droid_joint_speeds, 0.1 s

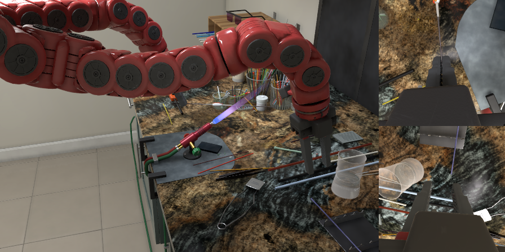R joints 19 23 24 9 20 -33 72, 509 -663 116, 18 -16 -97, -74 63 -24, 30. L joints -59 29 21 -2 17 -21 -52, 685 -209 90, 23 -34 -91, -90 -43 -7, 1. Torso joints 790. Camera -214 -796 597, 74 47 -48, 52 -85 -3

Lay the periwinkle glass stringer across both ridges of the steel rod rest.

[0.00, 0.00, 0.00, 0.00, 0.00, 0.00, 0.00, 0.62, 0.00, 0.00, 0.00, 0.00, 0.00, 0.00, 0.00, 1.00, 0.000]
